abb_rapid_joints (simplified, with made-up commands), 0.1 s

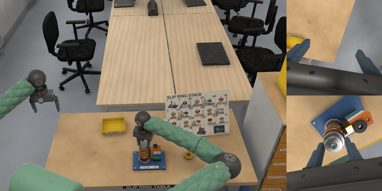R joints 78 60 -83 112 -97 89 73, 715 -329 162, 0 0 -100, -37 -93 0, 48. L joints 86 40 -62 102 92 -115 62, 762 180 434, 0 0 -100, 0 100 0, 110. Torso joints 696. Base. Camera -398 -306 1490, 76 -2 -65, -5 -100 -3
T_ROB_R: MoveAbsJ [78.3,60.4,-83.0,112.1,-96.9,89.0,73.4], v10, fine, tool0;
T_ROB_R: g_MoveTo 48.3;
T_ROB_L: MoveAbsJ [86.0,39.6,-61.9,102.2,92.0,-115.5,62.2], v10, fine, tool0;
T_ROB_L: g_MoveTo 110.0;
Set_torso [695.7];
Set_base [0.0,0.0,0.0];

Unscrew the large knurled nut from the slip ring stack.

T_ROB_R: MoveAbsJ [78.3,60.3,-83.0,111.9,-96.8,89.0,73.4], v10, fine, tool0;
T_ROB_R: g_MoveTo 48.4;
Set_base [-0.1,0.2,0.0];
